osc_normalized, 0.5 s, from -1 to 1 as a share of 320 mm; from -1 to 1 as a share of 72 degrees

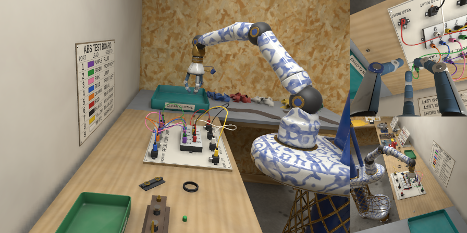R 458 -406 222, 2 2 -100, 73 68 2, 27, tips 0 -21 147, 19 10 147, -19 11 147. Base. Camera 534 955 516, 1 -95 -31, -100 -4 8

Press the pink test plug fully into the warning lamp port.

[-0.371, -0.210, 0.061, 0.002, -0.006, -0.185, 0.62, 0.000, 0.000, 0.000, 0.000, 0.000, 0.000, 0.000, 0.000, 0.000, 0.000, 0.000, 0.000]
